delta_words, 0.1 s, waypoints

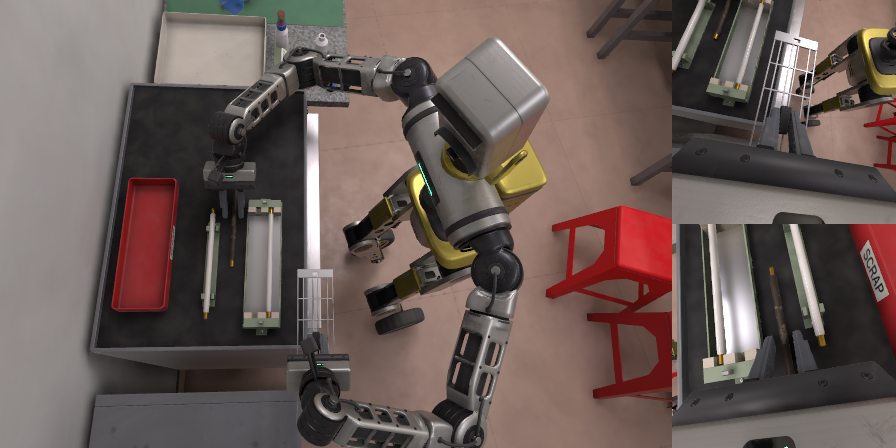R -147 1031 399, 2 80 -60, -100 0 -3, 26. L 49 936 94, -1 77 64, 100 -1 2, 13. Base. Camera 1058, 9 94 34, 100 -9 0

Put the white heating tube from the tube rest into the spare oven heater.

R left 13 up 45 near 22 tipaway 0 L up 1 away 1 tipaway 0 close 13 B500500500
